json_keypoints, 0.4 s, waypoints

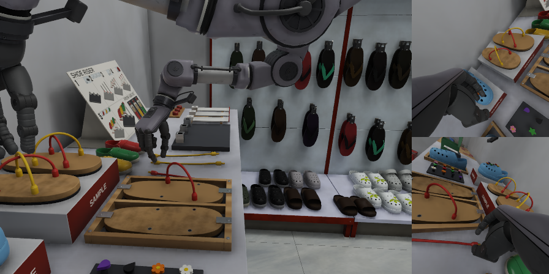R 496 -211 60, -7 11 -99, 78 63 1, 11, tips 15 28 124, 22 65 126, 5 44 74, -11 40 66, -27 38 59. L 674 178 255, -16 18 -97, -83 50 23, 27, tips 15 -26 124, 22 -68 125, 5 -68 125, -11 -40 66, -27 -37 60. Base. Camera 496 567 390, -16 -93 -34, -98 18 0
{"right": {"points": [505.1, -224.3, 178.8, 484.2, -220.9, 59.7, 508.2, -201.4, 60.1], "thumb": [14.9, 28.4, 124.4], "index": [22.1, 65.1, 125.9], "middle": [5.0, 43.5, 73.9], "ring": [-11.3, 40.3, 65.9], "little": [-27.1, 37.7, 59.4]}, "left": {"points": [693.5, 156.4, 371.2, 654.1, 189.9, 260.4, 693.4, 166.1, 249.3], "thumb": [14.7, -25.6, 124.2], "index": [22.3, -67.8, 125.1], "middle": [5.0, -68.0, 125.3], "ring": [-11.3, -40.2, 65.9], "little": [-27.0, -37.3, 59.8]}, "base": [0.0, 0.0, 0.000]}

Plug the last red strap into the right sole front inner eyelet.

{"right": {"points": [508.1, -212.7, 187.4, 498.2, -224.6, 67.5, 517.7, -200.7, 67.4], "thumb": [14.9, 27.8, 124.9], "index": [22.4, 64.8, 125.6], "middle": [5.0, 43.3, 73.7], "ring": [-11.6, 40.7, 65.5], "little": [-27.3, 37.3, 58.5]}, "left": {"points": [693.4, 156.4, 371.1, 653.9, 190.0, 260.3, 693.3, 166.2, 249.2], "thumb": [14.6, -25.7, 124.1], "index": [22.2, -68.0, 125.1], "middle": [5.0, -67.7, 125.0], "ring": [-11.4, -40.1, 65.8], "little": [-27.3, -37.5, 59.4]}, "base": [-0.2, -0.5, 0.000]}
